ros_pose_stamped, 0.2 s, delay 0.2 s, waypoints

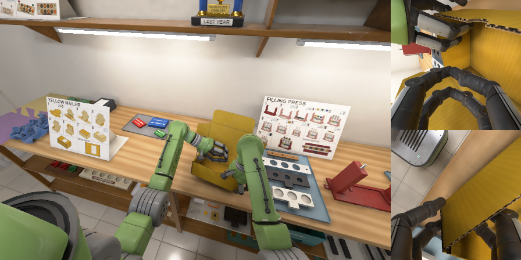R 472 -63 70, 1 1 -100, 77 63 1, 24, tips 18 -22 145, 18 18 144, -18 20 144, -18 -20 144. L 571 3 118, 5 -84 -54, -2 54 -84, 0, tips 19 -3 143, 18 -11 147, -18 -10 147, -18 -2 142. Base. Camera 115 22 681, 72 19 -67, 26 -97 0
right_pose: {position: {x: 0.4721, y: -0.0630, z: 0.0704}, orientation: {x: 0.429, y: 0.903, z: 0.007, w: 0.001}}
right_gripper: {position: 0.0239}
right_thumb: {thumb_x: 0.0184, thumb_y: -0.0217, thumb_z: 0.1449}
right_index: {index_x: 0.0184, index_y: 0.0181, index_z: 0.1438}
right_middle: {middle_x: -0.0184, middle_y: 0.0204, middle_z: 0.1444}
right_ring: {ring_x: -0.0184, ring_y: -0.0200, ring_z: 0.1444}
left_pose: {position: {x: 0.5710, y: 0.0031, z: 0.1182}, orientation: {x: -0.020, y: 0.878, z: -0.478, w: 0.017}}
left_gripper: {position: 0.0000}
left_thumb: {thumb_x: 0.0189, thumb_y: -0.0025, thumb_z: 0.1431}
left_index: {index_x: 0.0184, index_y: -0.0106, index_z: 0.1473}
left_middle: {middle_x: -0.0184, middle_y: -0.0100, middle_z: 0.1470}
left_ring: {ring_x: -0.0184, ring_y: -0.0021, ring_z: 0.1420}
base: {forward: 0.0000, left: 0.0000, turn_left: 0.000}

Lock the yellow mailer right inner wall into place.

right_pose: {position: {x: 0.4976, y: -0.0581, z: 0.1077}, orientation: {x: 0.300, y: 0.954, z: 0.019, w: -0.003}}
right_gripper: {position: 0.0399}
right_thumb: {thumb_x: 0.0184, thumb_y: -0.0278, thumb_z: 0.1465}
right_index: {index_x: 0.0184, index_y: 0.0289, index_z: 0.1468}
right_middle: {middle_x: -0.0184, middle_y: 0.0339, middle_z: 0.1478}
right_ring: {ring_x: -0.0184, ring_y: -0.0345, ring_z: 0.1478}
left_pose: {position: {x: 0.5609, y: 0.0651, z: 0.1161}, orientation: {x: 0.001, y: 0.960, z: -0.278, w: 0.013}}
left_thumb: {thumb_x: 0.0183, thumb_y: 0.0011, thumb_z: 0.1435}
left_index: {index_x: 0.0184, index_y: -0.0014, index_z: 0.1431}
left_middle: {middle_x: -0.0184, middle_y: -0.0009, middle_z: 0.1430}
left_ring: {ring_x: -0.0184, ring_y: 0.0011, ring_z: 0.1426}
base: {forward: 0.0000, left: 0.0003, turn_left: 0.000}
